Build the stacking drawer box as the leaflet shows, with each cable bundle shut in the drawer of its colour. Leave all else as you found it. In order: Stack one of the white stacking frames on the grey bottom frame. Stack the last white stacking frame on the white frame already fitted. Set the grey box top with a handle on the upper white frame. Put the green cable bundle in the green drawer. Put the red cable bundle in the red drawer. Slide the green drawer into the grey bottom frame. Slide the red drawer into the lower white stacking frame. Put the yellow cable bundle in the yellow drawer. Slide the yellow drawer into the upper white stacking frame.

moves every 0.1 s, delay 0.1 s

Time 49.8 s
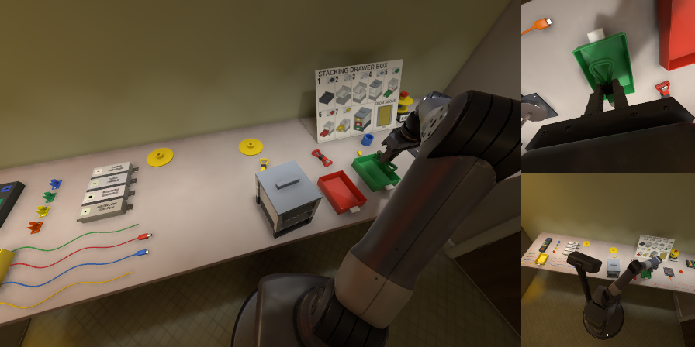C550 R611630375496599513404500471019e570541302

hold
hold
hold
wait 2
R499511500501500500500
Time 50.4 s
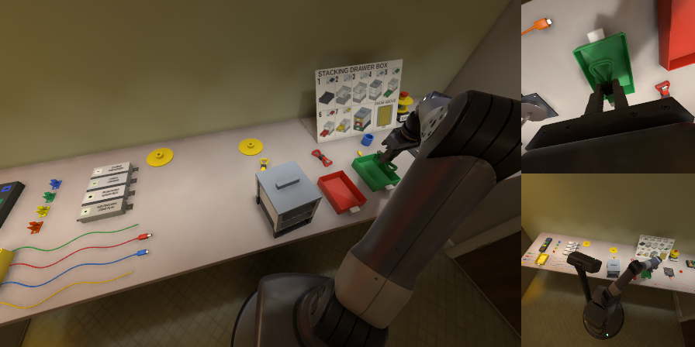C550 R611629375496599513404500471019e570541302

R498522500501499500500
R498528500
R498527500
R499527500
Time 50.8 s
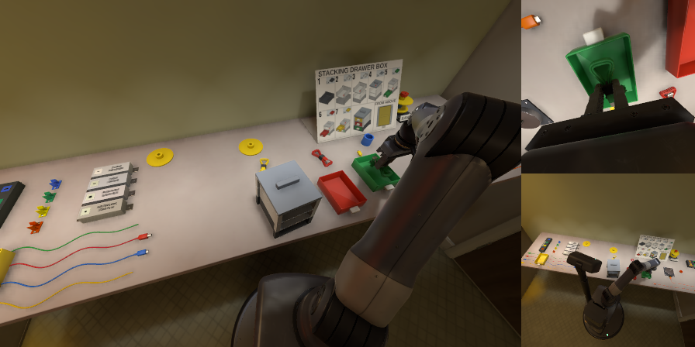C550 R611639375496599513405500470019e571543304

R500524499
R500518499
R500511499
R500505499
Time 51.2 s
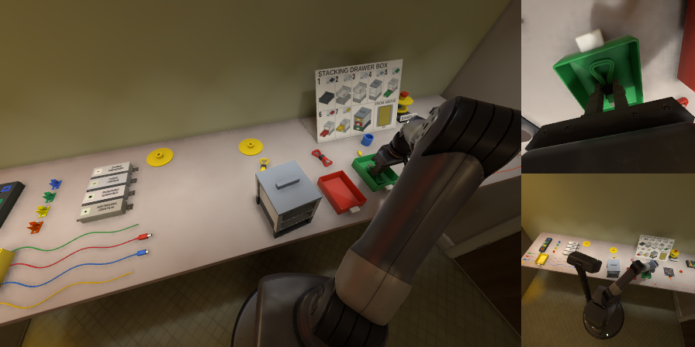C550 R611648375496599513405500470019e573546307

hold
hold
hold
R499499500500500500514
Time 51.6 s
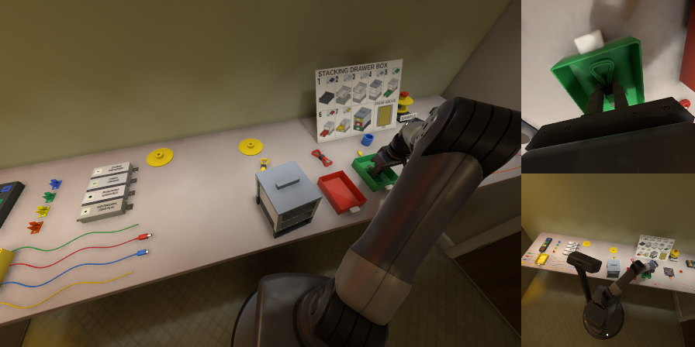C550 R611649375496599513405500470019e574546308

hold
R500500499
hold
hold
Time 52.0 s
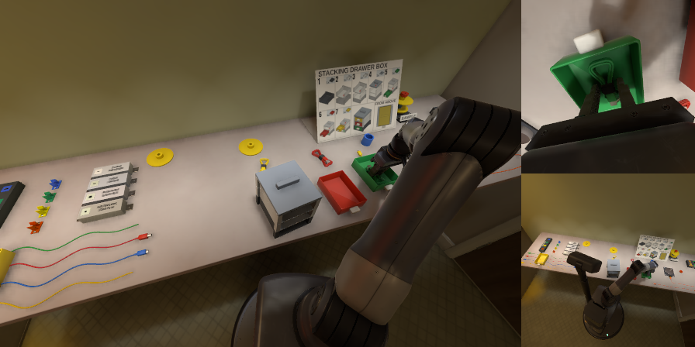C550 R611649375496599513405500470033e573546308

hold
R499486500500499500527
R496473502
R485465507501498499500
R473466513500496500500
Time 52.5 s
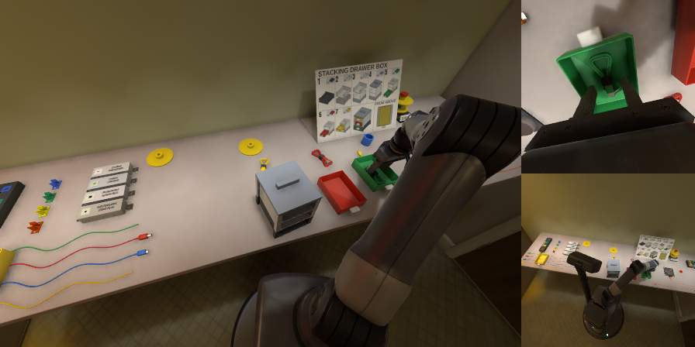C550 R609642376496599513405500469051e572544306

R461473520500493500500
R455486523500492500500
R452494525500492500500
R452497525500492500500
